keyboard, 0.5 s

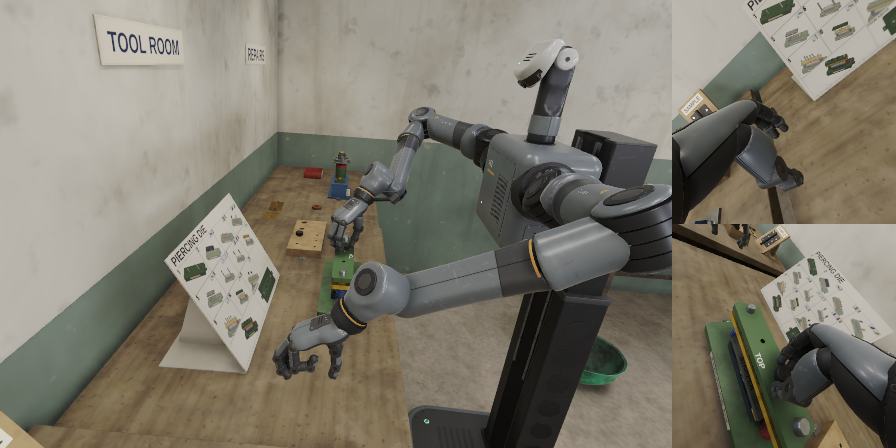R 59 490 1039, -4 100 -2, -80 -4 -59, 27, tips 17 25 123, 25 68 124, 6 68 124, -14 42 57. L -15 520 561, 0 100 0, 100 0 -6, 65, tips 17 -6 123, 27 -87 125, 6 -87 125, -13 -40 66. Base. Camera 633, 2 38 92, 100 -6 0

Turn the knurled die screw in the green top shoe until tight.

R> w2 i1 q28 j1 z2 thumb -1 -2 0 index 0 1 0 middle 0 2 0 ring 0 -1 7
